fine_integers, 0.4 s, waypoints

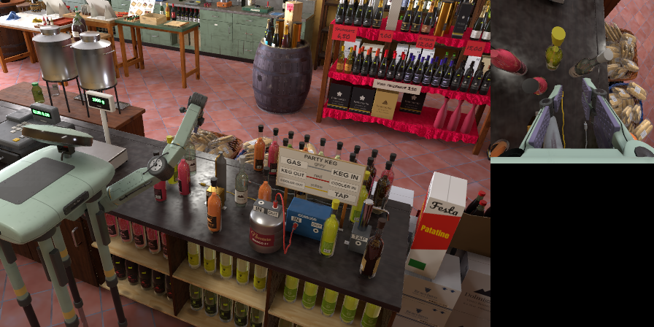R 746 -221 361, 28 37 -89, 96 -5 28, 34. Base. Camera -786 -1155 1306, 78 32 -54, 39 -92 3
74620,-22085,36085,-21068,-21230,-7301,3409,0,0,0

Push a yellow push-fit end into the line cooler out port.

77112,-24295,21679,-21393,-20285,-3432,3709,4,7,0
